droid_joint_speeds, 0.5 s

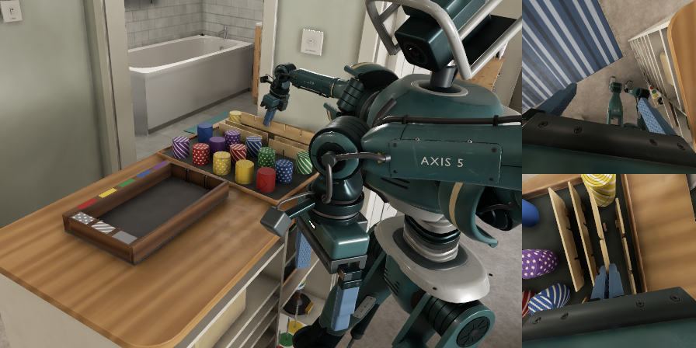R joints 115 129 -102 74 -106 76 -2, 81 -786 75, 18 -24 -95, -80 -60 0, 3. L joints -28 128 39 119 121 -78 48, 370 259 252, 0 0 -100, 0 -100 0, 110. Torso joints 428. Base. Camera 609 661 659, -30 -84 -46, -95 31 6

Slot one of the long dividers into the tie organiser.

[-0.07, -0.04, 0.18, 0.47, 0.07, 0.25, 0.06, 1.00, 0.00, 0.00, 0.00, 0.00, 0.00, 0.00, 0.00, 0.00, 0.000, 0.000, 0.000, 0.000]
